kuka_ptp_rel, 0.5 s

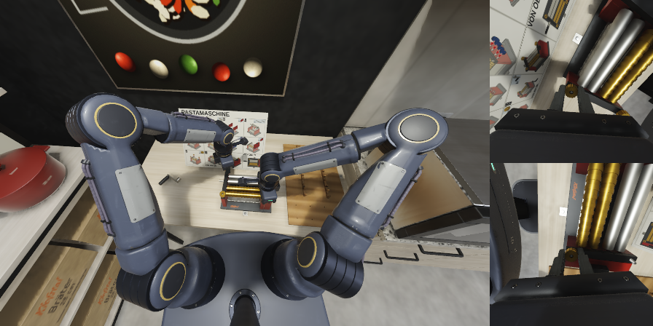R joints 24 44 60 131 -66 63 -10, 306 -97 972, 0 1 -100, 100 9 0, 24. L joints -14 44 12 99 -35 52 -27, 454 52 974, 0 0 -100, -97 -26 0, 24. Torso joints 593. Base. Head -3 55. Camera 45 -5 1596, 57 -3 -82, -6 -100 0

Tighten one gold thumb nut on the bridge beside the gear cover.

R: PTP_REL {A1 0.14, A2 -0.11, A3 0.20, A4 -0.06, A5 0.24, A6 0.07, A7 -0.39}
R: GRIP(34.5)
L: PTP_REL {A1 -0.05, A2 -0.05, A3 0.05, A4 -0.11, A5 0.04, A6 0.19, A7 0.00}
L: GRIP(34.5)
